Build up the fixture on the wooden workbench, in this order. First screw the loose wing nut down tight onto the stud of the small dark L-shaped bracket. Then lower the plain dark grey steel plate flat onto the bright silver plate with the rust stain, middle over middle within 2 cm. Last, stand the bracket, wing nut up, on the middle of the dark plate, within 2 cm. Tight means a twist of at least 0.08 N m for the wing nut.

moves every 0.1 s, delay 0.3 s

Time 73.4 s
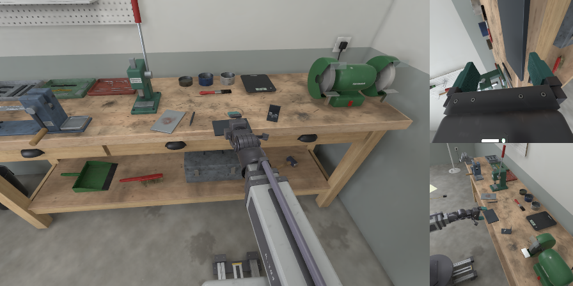C543 R518621406486532594505595468094e528606335

hold
hold
hold
R499500508
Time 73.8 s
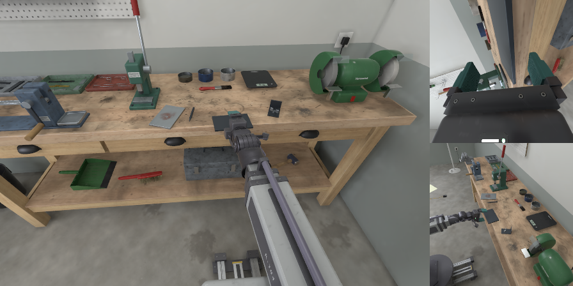C543 R518621406486531594505595470094e528606335

R497500517
R496500522
R496500520
R498500512
hold
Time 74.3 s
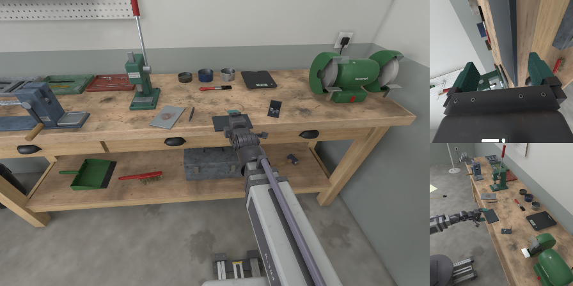C543 R517621410486531594505595470094e528606340

R500500500
R500500500500500500460
R500500500500500500460
R500500500500500500460
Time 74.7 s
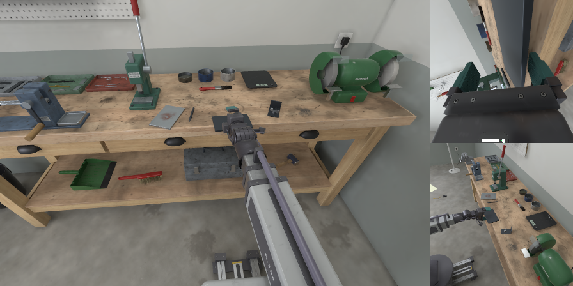C543 R516621414486531594505595470094e527606344

hold
R500500500500500500460
R500500500500500500460
R500500500500500500460
R500500500500500500460
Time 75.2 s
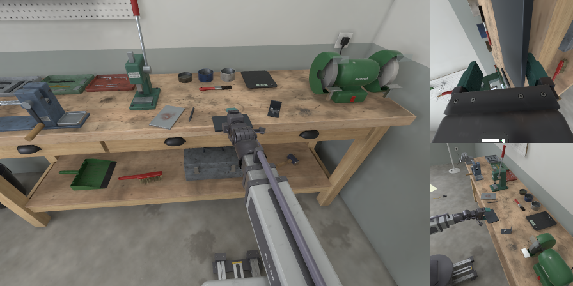C543 R516621414486531594505595469073e527606343

R500500501500500500460
R500500500500500500460
hold
hold
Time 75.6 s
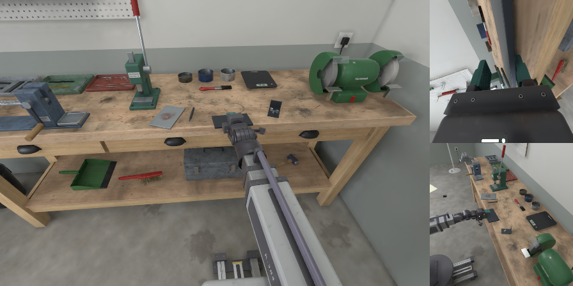C543 R516621414486531594505595469041e527606343

hold
hold
hold
hold
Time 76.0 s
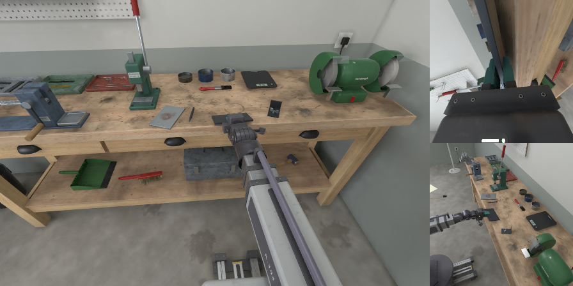C543 R516621414486531594504595469008e527606343

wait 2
R500498500
R500492500e500492500
R500483500e500484500
R500474500e500478499
R500466499502500500500e501476497
R500465499e501476497
